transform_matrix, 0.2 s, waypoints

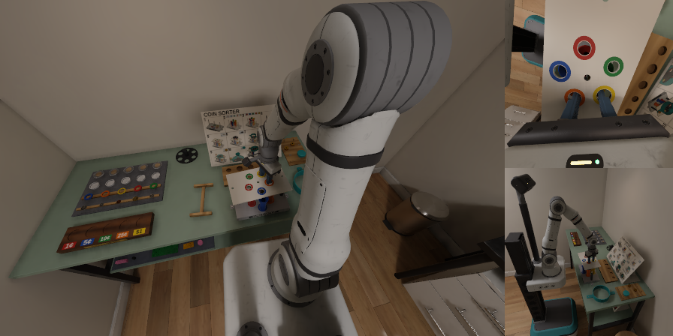R 406 26 176, -1 0 -100, 90 44 0, 34. Base. Camera -2 139 748, 63 -9 -77, -14 -99 0
matrix: -0.438 0.899 -0.005 0.406 0.899 0.438 0.004 0.026 0.006 -0.003 -1.000 0.176; gripper: 0.034
base: 0.000 0.000 0.000

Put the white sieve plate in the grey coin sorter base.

matrix: -0.382 0.924 -0.007 0.403 0.924 0.382 -0.005 0.011 -0.002 -0.008 -1.000 0.160; gripper: 0.028
